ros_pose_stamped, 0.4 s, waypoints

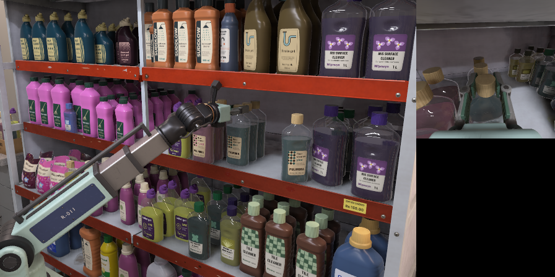R 699 -350 1298, 98 -18 0, -18 -98 0, 32. Base. Camera -413 -1030 1530, 78 57 -25, 59 -81 0
pose: {position: {x: 0.6993, y: -0.3497, z: 1.2982}, orientation: {x: 0.705, y: -0.065, z: 0.703, w: 0.065}}
gripper: {position: 0.0322}
base: {forward: 0.0000, left: 0.0000, turn_left: 0.000}

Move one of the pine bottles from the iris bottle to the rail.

pose: {position: {x: 0.6990, y: -0.3495, z: 1.2986}, orientation: {x: 0.707, y: -0.062, z: 0.702, w: 0.061}}
gripper: {position: 0.0574}
base: {forward: 0.0000, left: -0.0001, turn_left: 0.000}
